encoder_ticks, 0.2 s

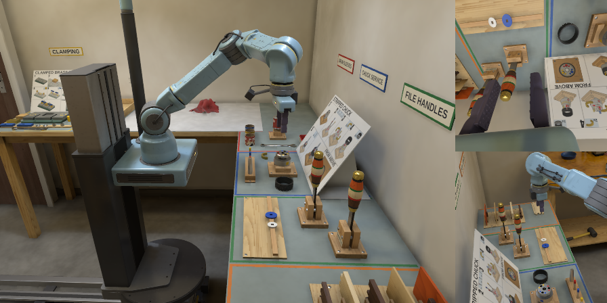R joints -12 51 -82 86 -98 -104 136, 518 -266 292, -1 -1 -100, -12 99 -1, 42. Torso joints 515. Base. Camera 419 -1148 592, -6 91 -41, 100 6 -2
1909,2625,1115,3025,936,865,3601,42,515,0,0,2048

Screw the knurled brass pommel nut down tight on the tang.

done
